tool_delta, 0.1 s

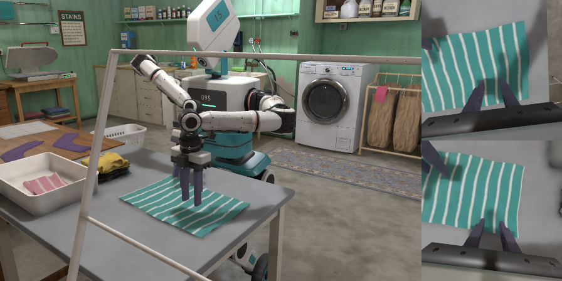R -121 513 1197, -20 95 -23, -77 0 64, 42. L -68 503 983, -1 100 0, 76 0 -65, 42. Base. Camera 553, 0 30 95, 100 1 0

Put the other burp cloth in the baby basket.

R499490502501498500500 L478477501500503500500 B500500500
